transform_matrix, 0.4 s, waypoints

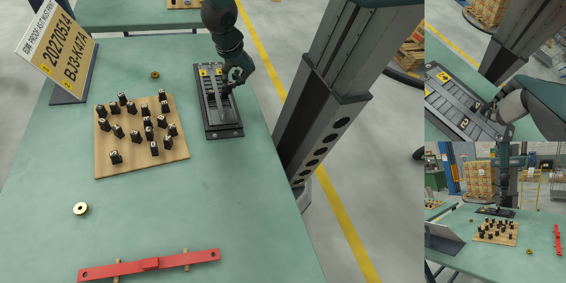R 302 33 100, 25 -16 -96, -96 5 -26, 6, tips 15 33 124, 15 63 126, 6 45 63. Base. Camera 508 550 555, -18 -57 -80, -97 25 4
matrix: -0.089 -0.964 0.249 0.302 -0.987 0.051 -0.155 0.033 0.137 -0.260 -0.956 0.100; gripper: 0.006; thumb: 0.015 0.033 0.124; index: 0.015 0.063 0.126; middle: 0.006 0.045 0.063
base: 0.000 0.000 0.000

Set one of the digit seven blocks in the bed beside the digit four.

matrix: -0.098 -0.975 0.200 0.305 -0.981 0.062 -0.182 0.033 0.165 -0.214 -0.963 0.070; gripper: 0.000; thumb: 0.016 0.047 0.120; index: 0.017 0.049 0.121
